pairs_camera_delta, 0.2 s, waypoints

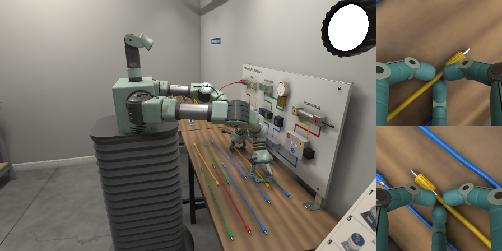R 354 259 988, 13 98 -12, -18 14 97, 11, tips 0 -13 132, 12 7 133, -12 7 133. L 280 133 1327, -6 66 75, -20 -74 64, 12, tips 0 13 133, 12 -7 133, -12 -7 133. Base. Camera 610, -4 -93 -35

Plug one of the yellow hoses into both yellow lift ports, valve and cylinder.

R: position x=+0 y=+3 z=+0 rotation rx=+0.0 ry=+0.0 rz=+0.1 grip=-8 thumb thumb_x=+0 thumb_y=+4 thumb_z=+0 index index_x=-5 index_y=-2 index_z=+0 middle middle_x=+5 middle_y=-2 middle_z=+0 | L: position x=+1 y=+2 z=+1 rotation rx=+0.0 ry=-0.1 rz=+0.0 grip=-9 thumb thumb_x=+0 thumb_y=-5 thumb_z=+0 index index_x=-5 index_y=+2 index_z=+0 middle middle_x=+5 middle_y=+2 middle_z=+0 | base forward=+0 left=+0 turn_left=+0.0
